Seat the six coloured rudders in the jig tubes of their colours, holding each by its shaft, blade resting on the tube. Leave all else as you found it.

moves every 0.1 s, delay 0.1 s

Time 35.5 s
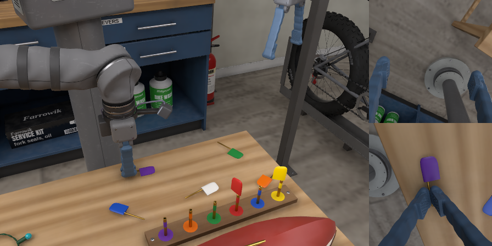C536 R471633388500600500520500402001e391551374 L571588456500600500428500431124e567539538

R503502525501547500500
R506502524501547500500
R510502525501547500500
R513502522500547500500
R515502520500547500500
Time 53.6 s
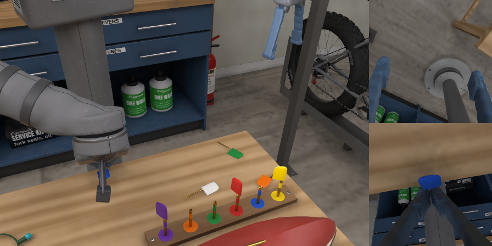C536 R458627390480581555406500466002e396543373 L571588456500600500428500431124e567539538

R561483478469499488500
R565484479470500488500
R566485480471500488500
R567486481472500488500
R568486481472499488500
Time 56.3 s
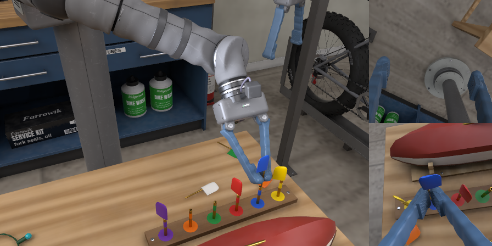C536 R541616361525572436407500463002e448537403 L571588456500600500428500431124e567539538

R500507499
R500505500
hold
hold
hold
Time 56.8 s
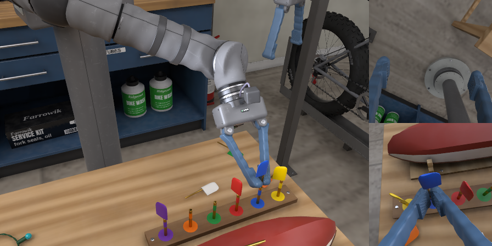C536 R541618361525572435407500463002e447540403 L571588456500600500428500431124e567539538

R500501500501500500510
R500500500501500500507
hold
hold
R500500499
hold
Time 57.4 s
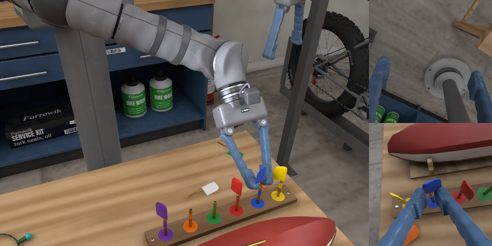C536 R541618361525573436407500463013e447540403 L571588456500600500428500431124e567539538

hold
hold
hold
hold
R500502500
R500504501
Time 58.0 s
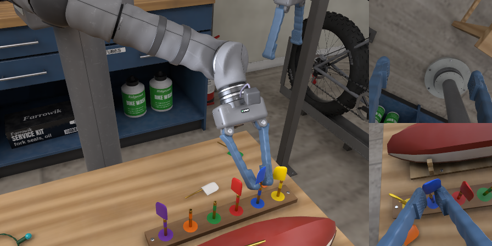C536 R541618361525573436407500463013e447540403 L571588456500600500428500431124e567539538

R499511503
R497516508500500500493
R492515525502498501500
R487511544506495502500
R484506559514490507500e488484483
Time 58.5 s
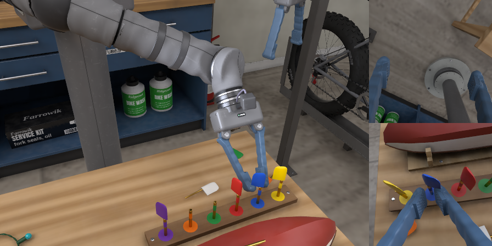C536 R540623364525573437407500463013e447542403 L571588456500600500428500431124e567539538

R483505567522486512500e488484484
R484505572528483516500
R485505574531482519500
R486507571532481522500
R487509565531481524500
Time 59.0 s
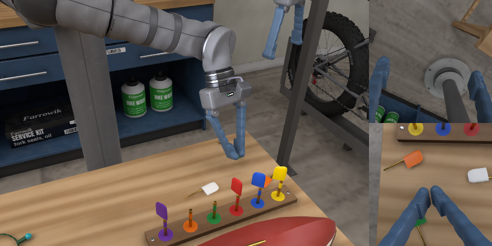C536 R533625393520593469417499444002e443537398 L571588456500600500428500431124e567539538

R490510551526483520500
R493510536519486515500
R496508519
hold
hold
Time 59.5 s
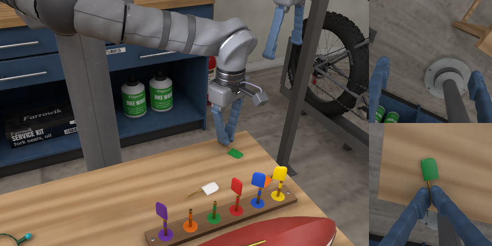C536 R530629410501600500430500428002e448544406 L571588456500600500428500431124e567539538

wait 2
R500503500
R500506500
R500510500
R500511500
R500509500
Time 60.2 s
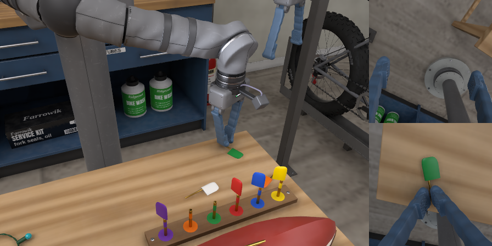C536 R530631411500600500431500428002e449546407 L571588456500600500428500431124e567539538

R500507499
R497504497500505500500
R494502494500512500500
R488502490500523501500
R482502487500533501500e487491481
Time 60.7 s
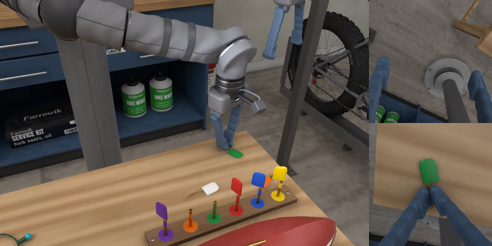C536 R530633410501600500427500431001e448547407 L571588456500600500428500431124e567539538

R477502486500540500500e483488477
R474502487500543500500e480486474
R469502490500542501500e478485473
R465502493500539501500
R460502497501533501500
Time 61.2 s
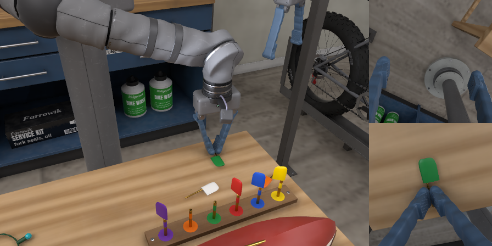C536 R521633405501600500402500478001e442542398 L571588456500600500428500431124e567539538

R457502500501526501500
R454502503
R453502504500505501500
R453502505500494501500
R453502503500486501500
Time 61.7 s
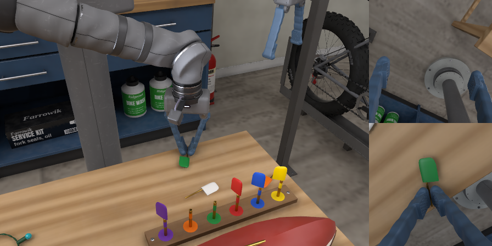C536 R506633405501600500401501511002e429536386 L571588456500600500428500431124e567539538

R454502501501479501500
R456502498501475501500
R463502496500475501500
R471501495500479501512
R482497497502487501500
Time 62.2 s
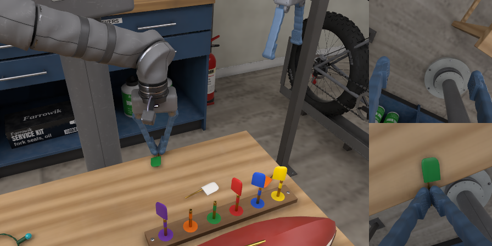C536 R486633406501600500401501485000e415534378 L571588456500600500428500431124e567539538

R491493499505493502500
R497490502514497505500
R500488503524499507500
R501490504532500509500
R501493505536500510500
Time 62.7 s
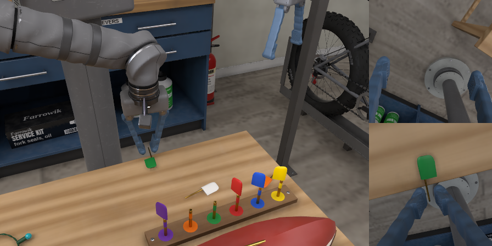C536 R481631405496599512404500473013e409535376 L571588456500600500428500431124e567539538

R501496506538500510500
R501498506537500510500e521540516
R501500505530500508500e521539517
R501502504521500505500e517531516
R500503503511500503500e510519510
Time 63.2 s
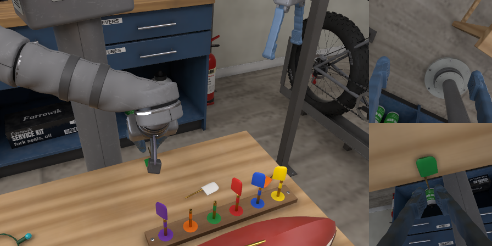C536 R481629407484582556404500473013e414549380 L571588456500600500428500431124e567539538

hold
hold
R500500500
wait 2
R500504500
R501508500e501509503
